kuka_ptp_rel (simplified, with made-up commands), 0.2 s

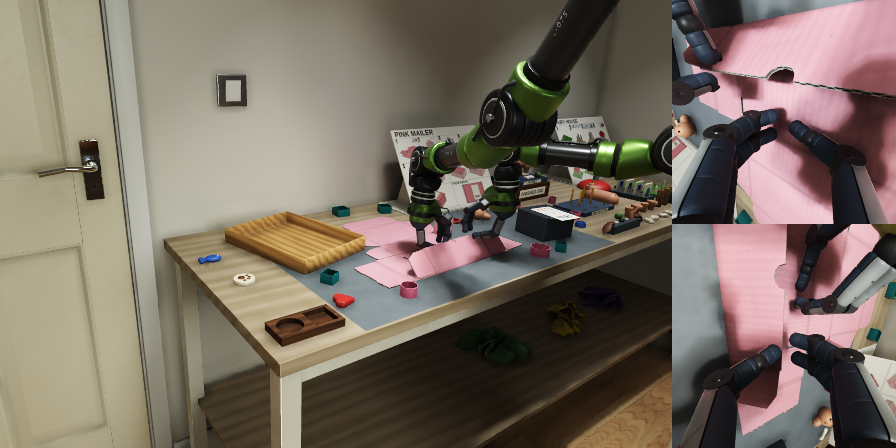R joints -20 4 85 1 -96 9, 517 -71 864, 53 11 -84, 83 16 54, 9, tips 0 -12 144, 12 15 147, -12 15 147. L joints -18 28 44 -7 -74 -70, 574 -3 824, 1 -54 -84, 0 84 -54, 11, tips 0 14 145, 12 -14 146, -12 -14 146. Torso joints 764. Base. Camera -257 910 1277, 78 -54 -32, -56 -83 3

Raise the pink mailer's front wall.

R: PTP_REL {A1 -1.13, A2 -0.75, A3 1.75, A4 0.16, A5 -0.99, A6 1.15}
R: GRIP(8.8)
R: SET_thumb({thumb_x 0.0, thumb_y -0.5, thumb_z 1.4})
L: PTP_REL {A1 -0.01, A2 0.07, A3 -0.13, A4 -0.01, A5 0.04, A6 0.02}
L: GRIP(41.2)
